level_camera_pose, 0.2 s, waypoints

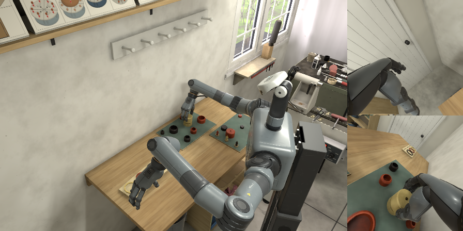R 121 1219 1613, -1 100 0, -60 0 -80, 51, tips 17 13 123, 27 80 124, 6 81 124, -14 43 57. L -95 939 747, 0 100 1, 74 0 67, 96, tips 17 13 122, 29 -106 123, 6 -107 125, -18 -107 121. Camera 2169, 1 60 80, 100 -2 0
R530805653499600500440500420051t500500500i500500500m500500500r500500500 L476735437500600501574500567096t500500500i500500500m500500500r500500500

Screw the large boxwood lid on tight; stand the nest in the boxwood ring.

R530806653500600500440500420036t505538490i498480496m500481495
